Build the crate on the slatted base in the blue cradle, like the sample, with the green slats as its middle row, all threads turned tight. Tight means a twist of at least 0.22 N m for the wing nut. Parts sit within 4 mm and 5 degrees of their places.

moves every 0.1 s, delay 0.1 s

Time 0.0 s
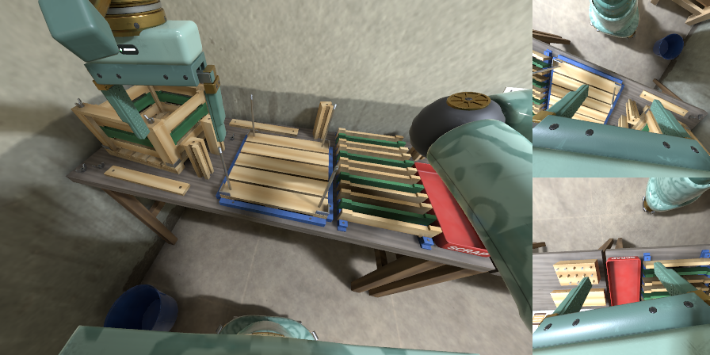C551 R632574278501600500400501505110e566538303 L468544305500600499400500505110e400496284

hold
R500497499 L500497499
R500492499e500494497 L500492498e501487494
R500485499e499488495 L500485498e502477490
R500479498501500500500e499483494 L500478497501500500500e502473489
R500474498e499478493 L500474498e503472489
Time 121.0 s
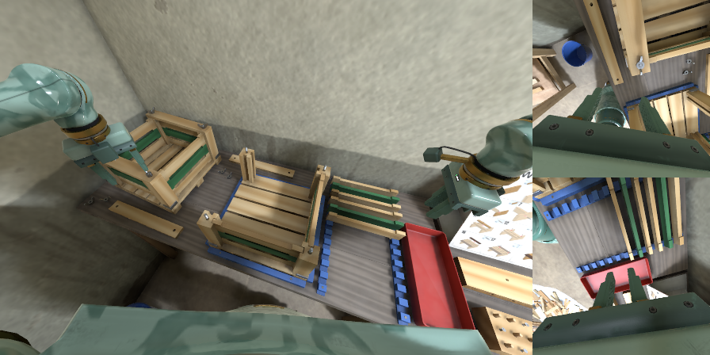C551 R603599304501600501540499592023e637537244 L410592326499600499579501561066e368538265

B506512516
hold
hold
hold
hold
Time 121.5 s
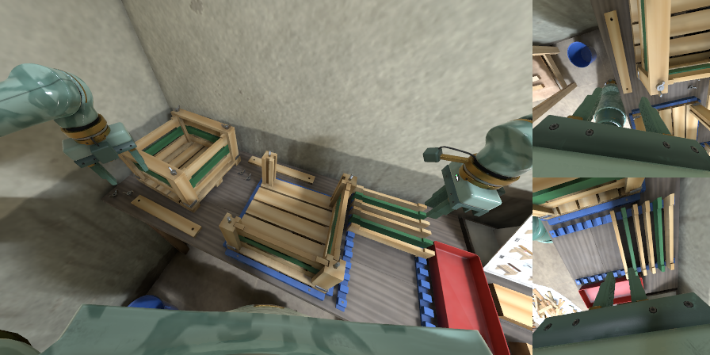C551 R603599305500600501540499592023e637537242 L410591326499600500579501561066e368538267

hold
hold
hold
R500508500
R499518500
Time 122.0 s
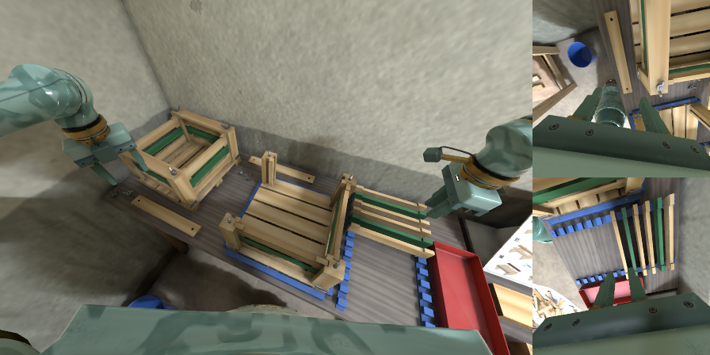C551 R603599305500600502540498592023e638537242 L410592326499600499579501561066e369538267

R500531500
R500543500
R500549500
R500550501
R500550501
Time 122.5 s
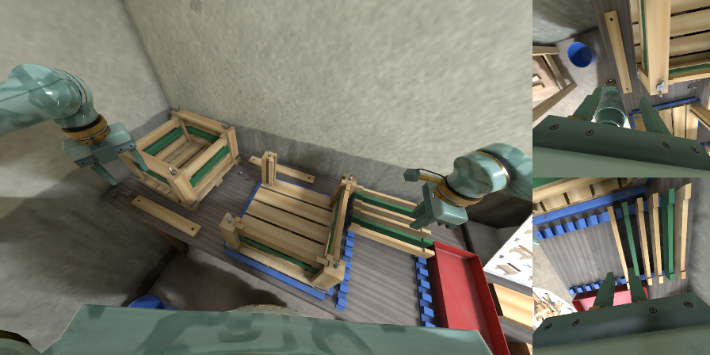C551 R603621305501600501540499592023e637542247 L410592326499600499579501561066e369538267

R499546500
R499535500500499501500
R500523500
R500511500501500500500
hold
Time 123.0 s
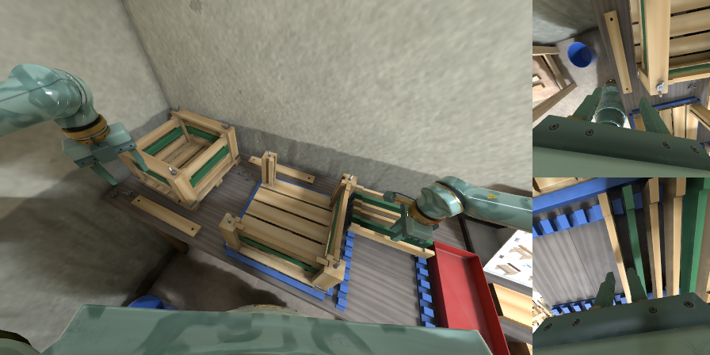C551 R603640305500600500539500592023e635548252 L410592326499600499579501561066e369538267

hold
hold
hold
R501507499e499499504
R502515498
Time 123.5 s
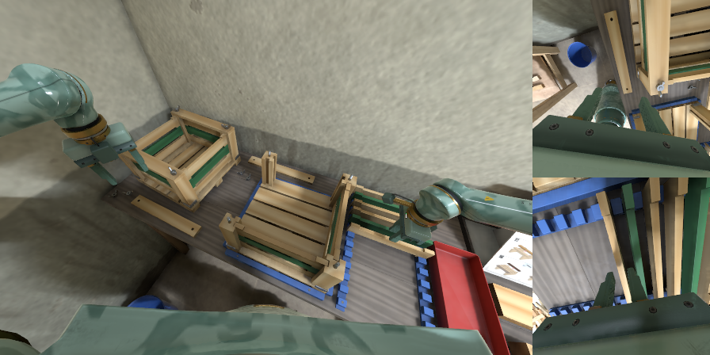C551 R603642305500600501539499592023e635548253 L410592326499600499579501561066e369538267

R502521499
R501524499
R500520499
R499513500500500500500
R500506500
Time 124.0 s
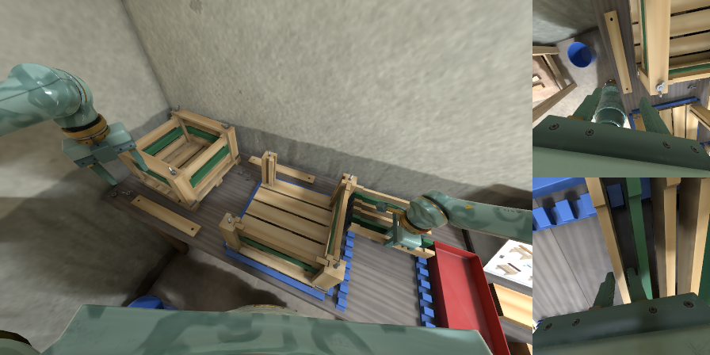C551 R604652305500600501539499592023e632552256 L410591326499600499579501561066e369538267

hold
hold
R500500500500500500477
hold
hold
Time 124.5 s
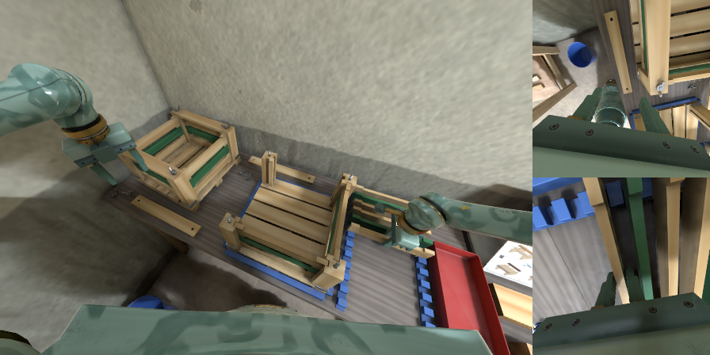C551 R604653305500600501539499592012e632552256 L410592326499600499579501561066e369538267

hold
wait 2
R500490500
R500480500
R500466500
R500455500
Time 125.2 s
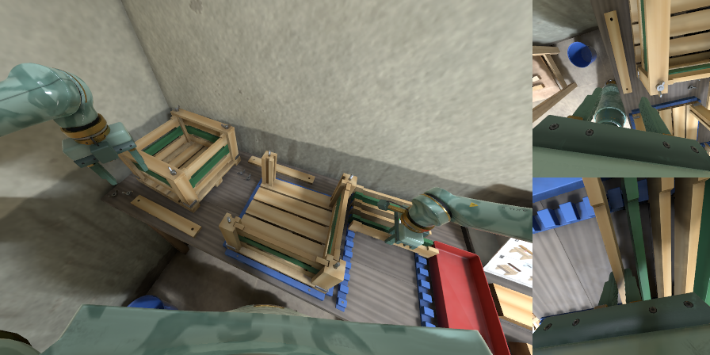C551 R604644305500600501539499592012e634549253 L410592326499600499579501561066e369538267

R496449502
R492448505
R488449509
R484450511
R481452513
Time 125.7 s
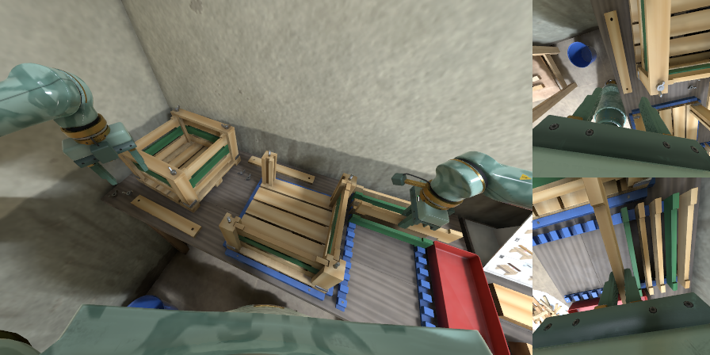C551 R599616309500600501540499592012e636541250 L410592326499600499579501561066e369538267

R478458516e493486521
R470470521
R462483527
R458490530
R457492531
